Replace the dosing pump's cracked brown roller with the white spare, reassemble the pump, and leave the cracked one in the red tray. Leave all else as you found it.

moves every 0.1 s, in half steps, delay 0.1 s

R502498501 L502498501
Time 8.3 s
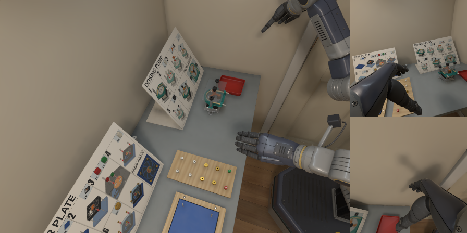C553 R583619447456586525560508580096t515488623i521606624m504606625r487607622l472604602e621623360 L551645329487583554593529479096t515512623i521394624m504394625r487393622l472396602e627673293

R502494501 L502494501
R502480499e501482502 L502480499e498482501
R504464499e500464500 L502462499e500464500
R504452499e498454501 L504450499e498454501
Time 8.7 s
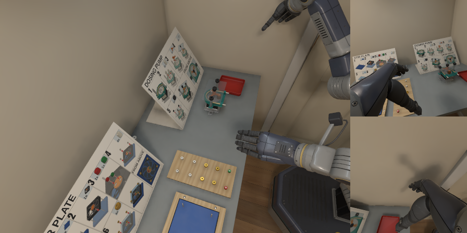C553 R583615447456586525560508580096t515488623i521606624m504606625r487607622l472604602e621618360 L550641329487583554593529479096t515512623i521394624m504394625r487393622l472396602e626669293

R504448501e497452503 L504448501e494454502
R502450501e497454503 L502452501e494456502
R502462501e501462502 L502462501e502460499
R502478501e504474499 L502478499e510470499
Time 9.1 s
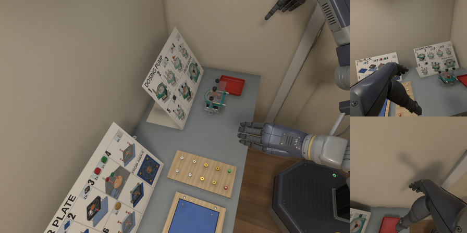C553 R583605447456586525560508580096t515488623i521606624m504606625r487607622l472604602e621609360 L551631329487583554593529479096t515512623i521394624m504394625r487393622l472396602e626660293

L502492499e508486500
hold
R502500499
hold
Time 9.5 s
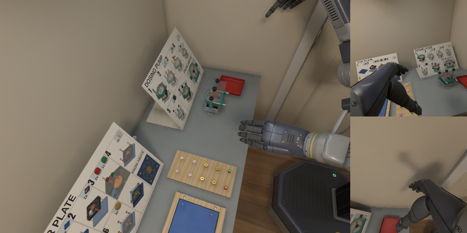C553 R583604447456586525560508580096t515488623i521606624m504606625r487607622l472604602e621607360 L551630329487583554593529479096t515512623i521394624m504394625r487393622l472396602e627658293

hold
B503502499
B510508498
B520517496
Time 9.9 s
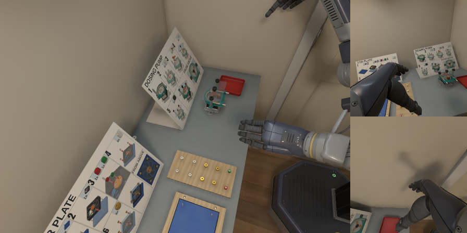C553 R582604447455586525560508579096t515488623i521606624m504606625r487607622l472604602e619607359 L550629329487583554593529479096t515512623i521394624m504394625r487393622l472396602e625658292

B531525494
B539532492
B545536492
B547538491
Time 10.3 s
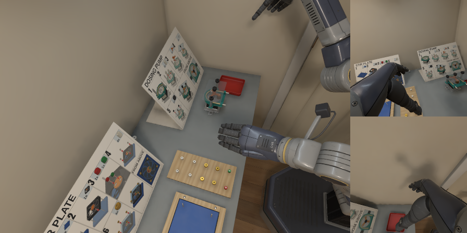C553 R564604442456586526562508578096t515488623i521606624m504606625r487607622l472604602e601607354 L529630325488583555593529477096t515512623i521394624m504394625r487393622l472396602e605658287

B547538491
B543535491
B537530492
B529524494
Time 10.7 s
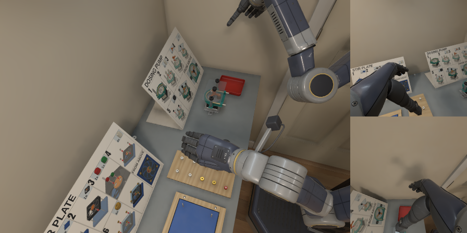C553 R544604436457586527564508577096t515488623i521606624m504606625r487607622l472604602e579607348 L506630321490583555592528474096t515512623i521394624m504394625r487393622l472396602e581658281

B520516496
B509507499
hold
hold
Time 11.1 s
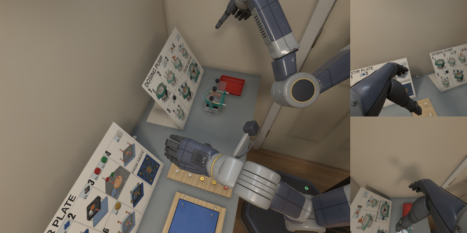C553 R538604435457586527564508576096t515488623i521606624m504606625r487607622l472604602e572607346 L499630320490583555592528474096t515512623i521394624m504394625r487393622l472396602e574658279

hold
hold
hold
hold
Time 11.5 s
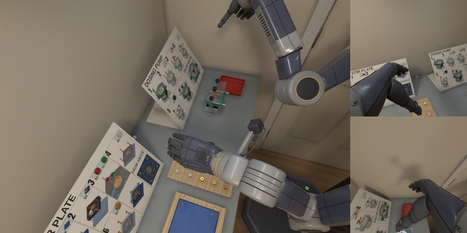C553 R539604436457586527564508576096t515488623i521606624m504606625r487607622l472604602e572607347 L500630320490583555592529474096t515512623i521394624m504394625r487393622l472396602e574658279

hold
hold
hold
hold
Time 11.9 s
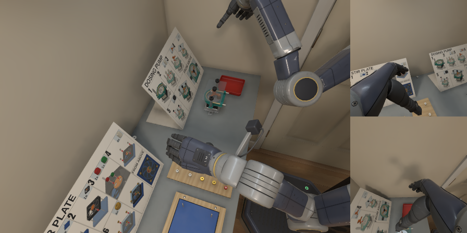C553 R539604435457586527564508576096t515488623i521606624m504606625r487607622l472604602e572607346 L500630320490583555592529474096t515512623i521394624m504394625r487393622l472396602e574658279

hold
Ri501500500m501500500r500484501l500495502
Ri502500500r500456492l502471507
Ri502500500m502500500r502438465l506442491
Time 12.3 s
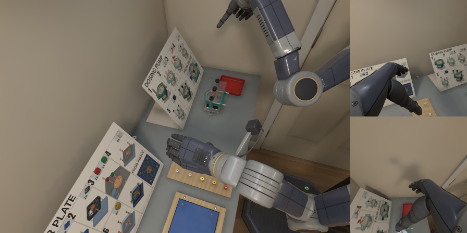C553 R539604435457586527564508576096t515488623i522605624m505606625r487586622l472594606e572607346 L500630320490583555592529474096t515512623i521394624m504394625r487393622l472396602e574658279

Rr503454448l507442463
Rr502480458l505469455
Rr501497481l501493468
Rl500502488
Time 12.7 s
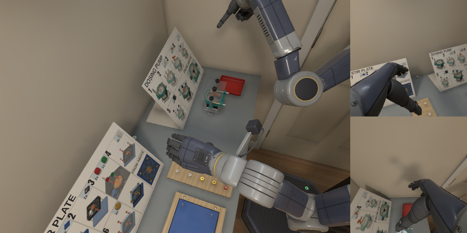C553 R539604435457586527564508576096t515488623i523606624m506606625r490540571l479538568e572607346 L500630320490583555592529474096t515512623i521394624m504394625r487393622l472396602e574658279

R502500499t500502501i500496501m500498500r500501496l500500495
R498512492497500497500t500511501i500486501m500489500
R493526483496498493500t500511501i501486501m500488500l500500499
R488546470493496489500t500513500i501489500m500488500r500500499
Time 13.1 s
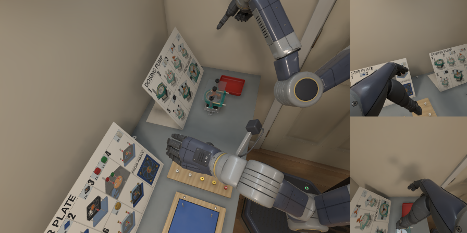C553 R538606434459587526564508576088t515495624i523595626m506599625r490541566l478539560e572608346 L500630320490583555592529474096t515512623i521394624m504394625r487393622l472396602e574658279

R481564460490496484500t500512500i500489500m500488500
R477574454489496482500t500513500i500489500m500488500
R476576450489496482500t500514500i500489500m500488500e514520484
R476578450489496482500t500512500i500488500m500488500e513516486
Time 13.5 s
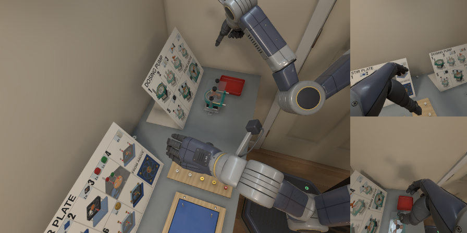C553 R534620425469593519563505578057t515510624i524581626m506584625r490540566l478539560e575613344 L500630320490583555592529474096t515512623i521394624m504394625r487393622l472396602e574658279

R476578450488496480500t500510500i500488500m500488500e510516491
R477580454488496480500t500509500i500494500m500489500e508516498
R477580454487496483500t500502500i500496500m500495500e504512501
R478582456487496483500t500503500m500497500e502508506
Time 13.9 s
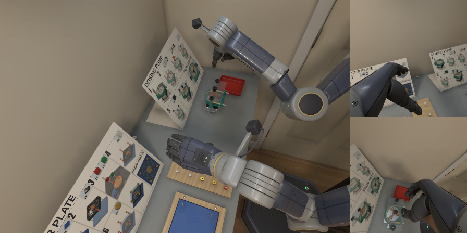C553 R528640413484598509561503579031t515523624i524569626m506569625r490540566l478539560e578618341 L500630320490583555592529474096t515512623i521394624m504394625r487393622l472396602e574658279

R478582456488496480500i500497499e498504509
R481580462491496482500t501511498i499494498m500494498r500500498l500500498
R485578467491498484500t500501500i500499500m500499500r500499500l501500500
R490562478493498489500t500499500i500502500m500501500r500500501
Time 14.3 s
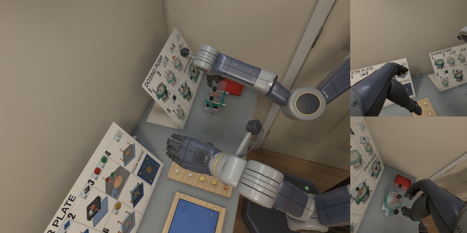C553 R524658404498600502559500580021t516529624i523564625m506565624r490540565l479539559e578619344 L500630320490583555592529474096t515512623i521394624m504394625r487393622l472396602e574658279

R495544489495498495500t499497501i500503501r500500501l500500501
R501522498
R504506501
hold
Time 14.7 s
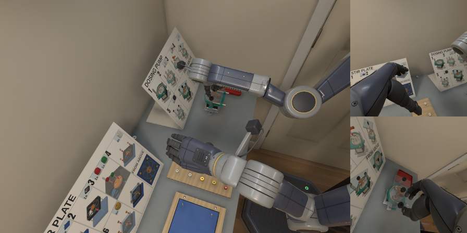C553 R523664402500600500559500581027t515526624i523568625m506568625r490540566l478539560e578620345 L500630320490583555592529474096t515512623i521394624m504394625r487393622l472396602e574658279

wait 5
R504498501
hold
hold
R502498501
Re499506511
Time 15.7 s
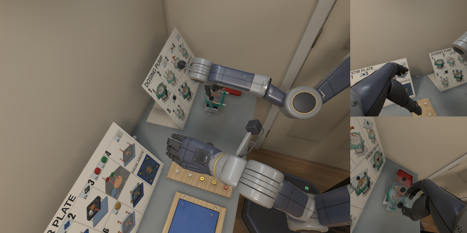C553 R523664402500600500559500581027t515526625i523567625m506568625r490540566l478539560e578621345 L500630320490583555592529474096t515512623i521394624m504394625r487393622l472396602e574658279

Re502520522
Re506528529
Re504528532
Re504524532
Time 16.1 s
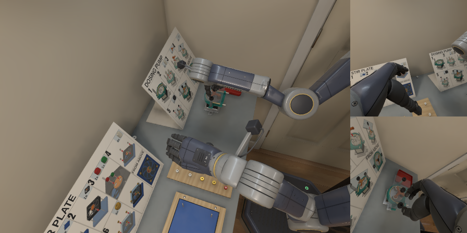C553 R523664402500600500559500581027t515526625i523567625m506568625r490540566l478539560e579624348 L500630320490583555592529474096t515512623i521394624m504394625r487393622l472396602e574658279

Re503522534
Re503520534
Re504518536
Re502512531
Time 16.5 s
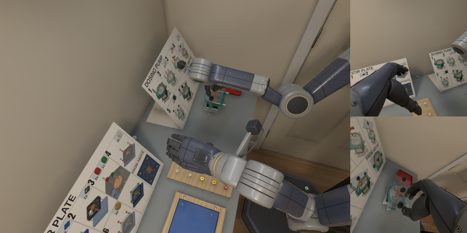C553 R523664402500600500559500581027t515526625i523567625m506568625r490540566l478539560e581631357 L500630320490583555592529474096t515512623i521394624m504394625r487393622l472396602e574658279

hold
hold
hold
R503510497
R503524497
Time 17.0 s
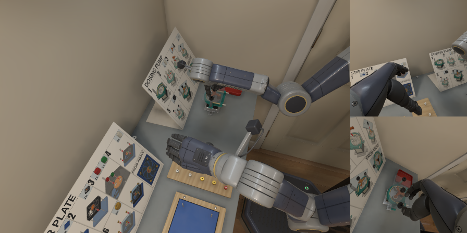C553 R523664402500600500559500581027t515526625i523567625m506568625r490540566l478539560e581632359 L500630320490583555592529474096t515512623i521394624m504394625r487393622l472396602e574658279

R503532497
R503532497
R503530497
R501524498
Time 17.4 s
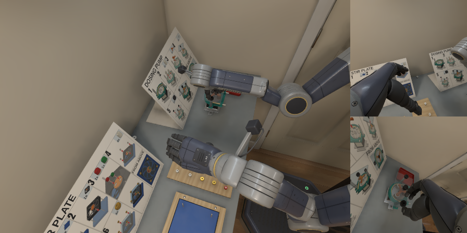C553 R524671401500600500559500581027t515526625i523567625m506568625r490540566l478539560e582634359 L500630320490583555592529474096t515512623i521394624m504394625r487393622l472396602e574658279

R502514499
hold
hold
hold
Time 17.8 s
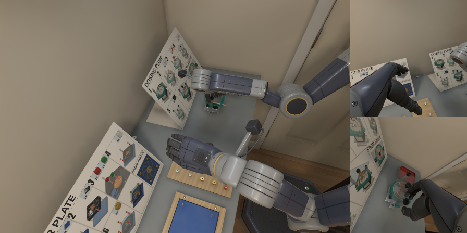C553 R523674401500600500559500581027t515526625i523567625m506568625r490540566l478539560e583634359 L500630320490583555592529474096t515512623i521394624m504394625r487393622l472396602e574658279

R502498501t500506500i500495500m500496500
hold
R503498503500498500500t500506500i500494500m500496500
R502498501500496500500t500505500i500494500m500495500
R502498501500494500500t500500499i500494500
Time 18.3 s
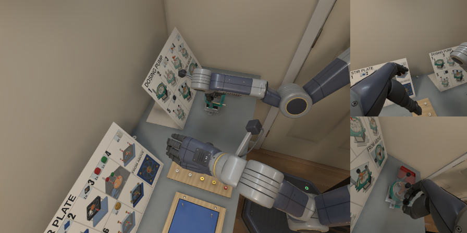C553 R523674402500600500558500582017t515531625i523562626m506564625r490540566l478539560e583635359 L500630320490583555592529474096t515512623i521394624m504394625r487393622l472396602e574658279

R502498501500490500500t500500499i500499499m500495500
R502498501500476500500m500495500
R502498499501456502500m500495500
R504500499501428502500t501507498i500495499m500498498r500500499l501500499
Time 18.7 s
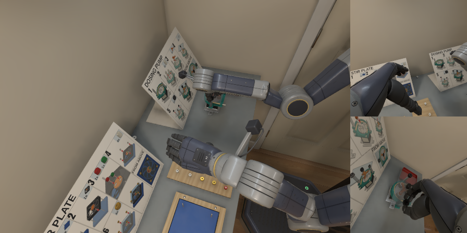C553 R523674402500600500546500589015t515530624i524560625m506559626r490540566l478539560e587639358 L500630320490583555592529474096t515512623i521394624m504394625r487393622l472396602e574658279

R504500499500402500500t501512497i499492499m500497498r500500497l501500497
R502500499500390500500m500498498
R502500501500390500500t500511497i498492498m500496498r500500497l501500497
R504500501500390500500t500513496i498491496m500495497r500500497l501500497
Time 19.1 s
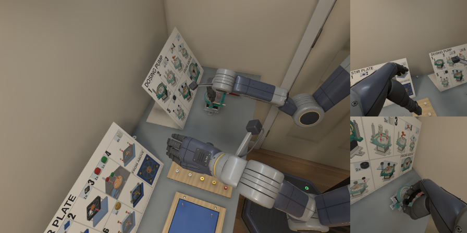C553 R524674402500600500486500599012t516532624i524560626m506558625r490540564l479539557e600650359 L500630320490583555592529474096t515512623i521394624m504394625r487393622l472396602e574658279

R504500501500388500500t500515495i498490496m500494497r500500497
R504500501500388500500t500516495i498489496m500493497r500500497l500500498
R504498501500388500500t500518494i498488496r500500497l500500498
R504500501500388500500l500501498
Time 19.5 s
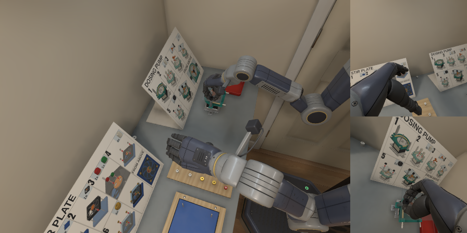C553 R524674402500600500417500556011t516533624i524560626m506558625r490540560l479539554e612657366 L500630320490583555592529474096t515512623i521394624m504394625r487393622l472396602e574658279

R502500501500388500500m500492496r500501498
R502500501499388498500l500501499e447476541
R502500501498388499500
R502498501498388499500r499501499l500501499
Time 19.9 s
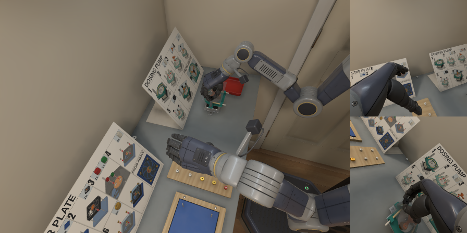C553 R523674402500600501406500466011t515533624i525560626m506559625r491541558l479540552e603653377 L500630320490583555592529474096t515512623i521394624m504394625r487393622l472396602e574658279

R504498501500388500500
R504498501500388500500
R504498501500388500500t502517494r500501499l500501499
R504498501500390500500
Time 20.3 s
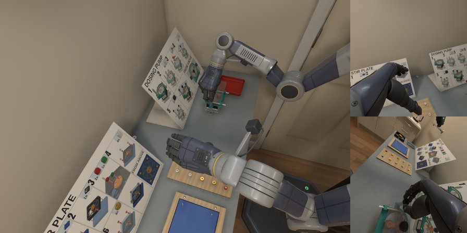C553 R523674402500600500462500407011t515533624i525560626m506559625r490541557l478541551e590640391 L500630320490583555592529474096t515512623i521394624m504394625r487393622l472396602e574658279

R504498501499398498500
R505498503499436498500
R505498503500476500500
hold
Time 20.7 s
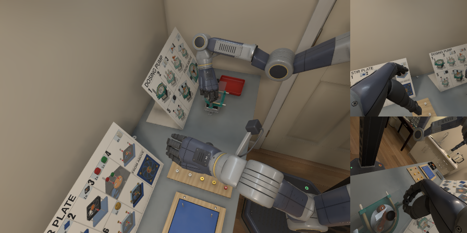C553 R523674402500600499519499402011t515533624i525560626m506559625r490542556l478542551e582628396 L500630320490583555592529474096t515512623i521394624m504394625r487393622l472396602e574658279

hold
R504498501502504499500t502513496i497490497m500493497r500501500
R504496499502512499500t501505499i499496499m500497499
R504496501502526499500t500499500i500501500m500501500r500499500
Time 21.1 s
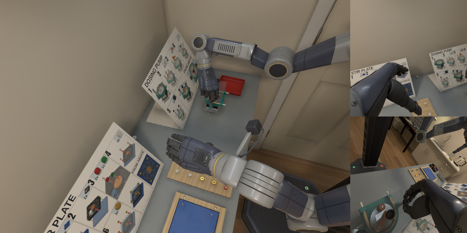C553 R523674402500600500520499402012t515533624i524560626m506559625r490542556l478542551e582628396 L500630320490583555592529474096t515512623i521394624m504394625r487393622l472396602e574658279

R504498501500544500500t500498500i500502500m500502500r500499500
R504498499501574502500t500497500i500503500m500503500e536560465
R504498499502600501500i500503500
R504500501500610500500
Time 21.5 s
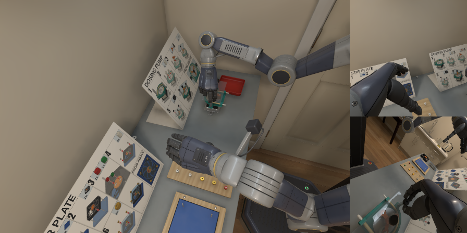C553 R523673402500600500477500403018t514530624i524563626m506563625r490542556l478542551e590641389 L500630320490583555592529474096t515512623i521394624m504394625r487393622l472396602e574658279

R504500499500612500500t501500500
R502500499500612500500
R502498499500610500500
R504498499500610500500i500502500m500501500r500500501l500500501
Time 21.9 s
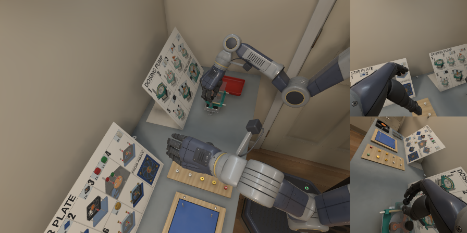C553 R524674402500600500412500452019t515530624i525565626m506563625r490542556l478542550e604654377 L500630320490583555592529474096t515512623i521394624m504394625r487393622l472396602e574658279

R503498497500612500500t500499500i500501499r500500503l500498503
R501498498500612500500i499501499r500499503l500499503e533516454
R499498498500612500500m500501500r500499507l501498505
R499498498500612500500r500499505l501499503
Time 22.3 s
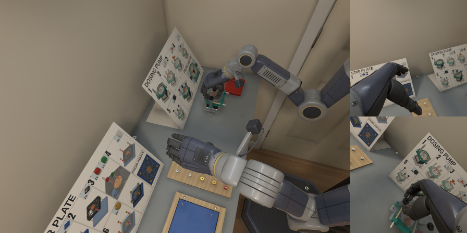C553 R524673402500600500403500523021t515529624i524565625m506564626r490541559l478541553e612657369 L500630320490583555592529474096t515512623i521394624m504394625r487393622l472396602e574658279

R499498498500612500500r500500504
R499500496500612500500r500500502l500500502
R499500496501612498500i500499500r500500502
R501498498501612498500
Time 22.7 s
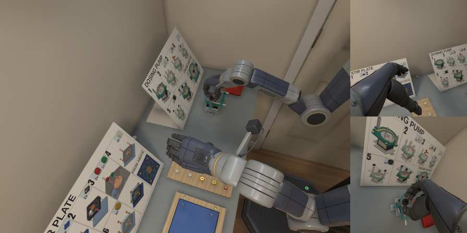C553 R524674402499600499461500592022t515529624i524566625m506565626r490540565l479539557e603652360 L500630320490583555592529474096t515512623i521394624m504394625r487393622l472396602e574658279

R502498499499612498500r500500501l500500502
R500498500499612498500
R500496500499604498500
R502496499500566500500
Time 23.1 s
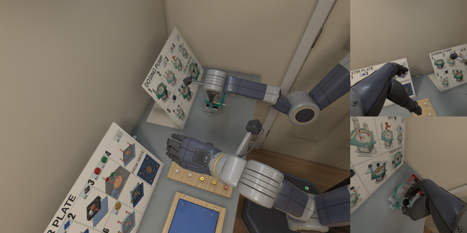C553 R523674402500600500542500591021t515529624i524565625m506565626r490540566l478539559e585637358 L500630320490583555592529474096t515512623i521394624m504394625r487393622l472396602e574658279

hold
R504498501500504500500
hold
hold
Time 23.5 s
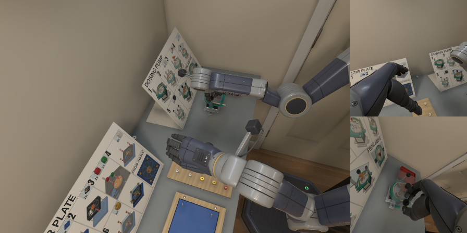C553 R523673402500600500559500581021t515529624i524565625m506565626r490540566l478539559e582634359 L500630320490583555592529474096t515512623i521394624m504394625r487393622l472396602e574658279

hold
hold
hold
R504500499
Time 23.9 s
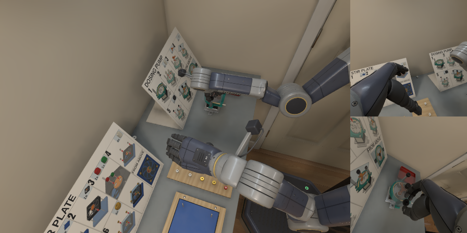C553 R523673402500600500559500581021t515529624i524565625m506565626r490540566l478539559e582634359 L500630320490583555592529474096t515512623i521394624m504394625r487393622l472396602e574658279

hold
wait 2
R502500501500498500500t500504500i500496500m500494499
Rm500494499
R502498501500494500500i500496500m500495500
